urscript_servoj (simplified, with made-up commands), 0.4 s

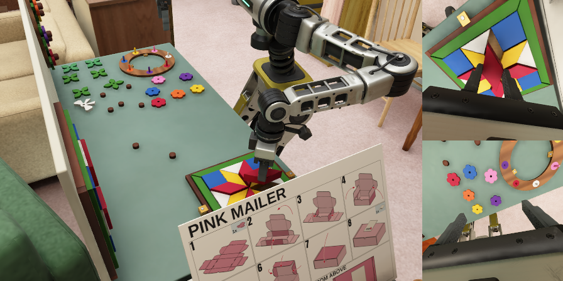R joints 101 51 -81 119 -75 102 -109, 359 -180 251, 0 0 -100, 0 -100 0, 110. L joints 95 118 -105 123 -98 82 -25, 215 485 87, 0 0 -100, 52 86 0, 38. Torso joints 401. Base. Camera 516 1053 731, -20 -73 -65, -96 26 0
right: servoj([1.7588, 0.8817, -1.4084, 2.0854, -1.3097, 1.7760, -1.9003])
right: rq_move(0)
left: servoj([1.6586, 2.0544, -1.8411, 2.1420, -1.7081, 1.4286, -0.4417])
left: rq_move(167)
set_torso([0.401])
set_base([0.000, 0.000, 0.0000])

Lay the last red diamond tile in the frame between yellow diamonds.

right: servoj([1.7625, 0.8812, -1.4062, 2.0833, -1.3062, 1.7791, -1.9006])
left: servoj([1.6383, 2.1194, -1.8567, 2.1403, -1.7230, 1.3957, -0.5402])
left: rq_move(255)
set_torso([0.399])
set_base([0.000, 0.000, 0.0001])
